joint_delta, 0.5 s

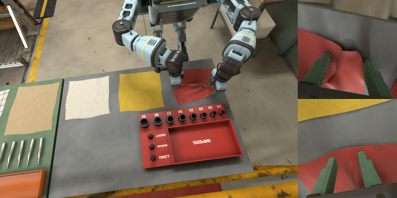R joints 130 22 -93 73 -83 87 -37, 621 -114 36, 0 7 -100, -100 4 0, 36. L joints 128 9 -94 48 -83 87 -54, 675 91 16, 0 -6 -100, 100 -5 0, 55. Torso joints 277. Base. Camera 1029 -267 775, -42 0 -91, 12 99 -6

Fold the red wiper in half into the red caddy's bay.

R500499500498500500499500 L493458501401499503444544
